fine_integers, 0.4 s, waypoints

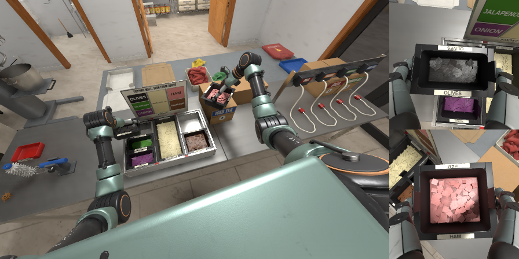R 669 -358 1171, 35 32 -88, 68 -73 1, 126, tips 0 -83 140, 12 80 142, -12 82 141. L 643 224 1101, 52 -1 -86, -1 -100 0, 126, tips 0 83 140, 12 -81 142, -12 -82 141. Base. Camera 125 -22 1689, 52 -18 -83, -31 -95 0
66862,-35761,117085,-26816,-10619,-6875,12610,0,-8279,14019,1152,8025,14210,-1151,8171,14103,64263,22399,110066,30233,-140,8401,12610,0,8253,14047,1151,-8050,14177,-1152,-8239,14093,0,0,0

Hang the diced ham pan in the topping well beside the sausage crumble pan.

66751,-35820,117250,-26802,-10613,-6894,12610,0,-6123,14839,1152,6369,14749,-1151,6483,14740,64157,22354,110224,30233,-143,8425,12610,0,6001,14840,1151,-6487,14782,-1152,-6295,14873,1046,3406,-319
